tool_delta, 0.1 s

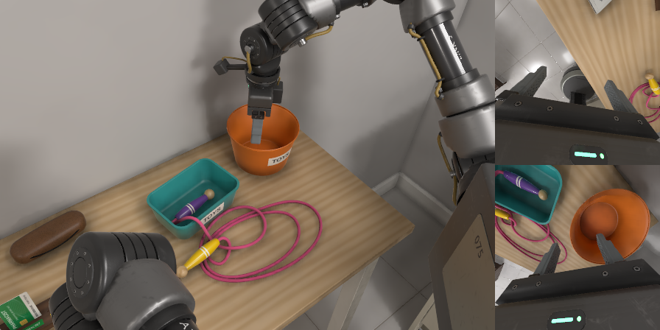R 37 657 744, -4 100 -2, 5 2 100, 70. L -152 666 208, 0 100 0, 15 0 99, 110. Camera 1720, 2 72 69, 100 -3 0

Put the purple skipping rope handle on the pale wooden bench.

R528477505504507481480 L501500500
